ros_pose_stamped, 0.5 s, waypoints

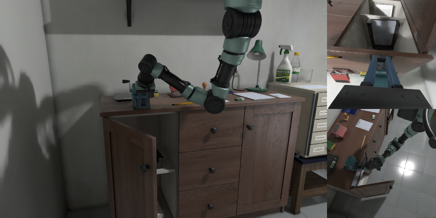R 491 -38 399, 43 -43 -79, 71 71 0, 23. Camera -125 803 637, 50 -83 -25, -86 -51 -1
pose: {position: {x: 0.4906, y: -0.0376, z: 0.3987}, orientation: {x: 0.363, y: 0.874, z: -0.124, w: 0.299}}
gripper: {position: 0.0229}

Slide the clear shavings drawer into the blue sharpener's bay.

pose: {position: {x: 0.5087, y: -0.0547, z: 0.3987}, orientation: {x: 0.363, y: 0.874, z: -0.123, w: 0.300}}
gripper: {position: 0.0000}
